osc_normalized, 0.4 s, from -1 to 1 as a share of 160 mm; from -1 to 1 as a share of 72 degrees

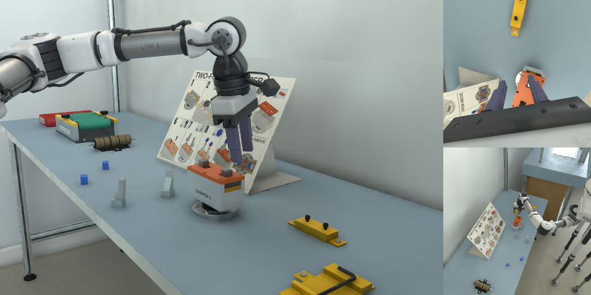R 756 44 938, 20 2 -98, -86 -48 -18, 45. Base. Camera 263 -594 1141, 55 80 -24, 82 -57 0

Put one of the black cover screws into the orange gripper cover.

[0.158, -0.282, -0.001, -0.123, -0.099, 0.376, 0.46, 0.000, 0.000, 0.000]
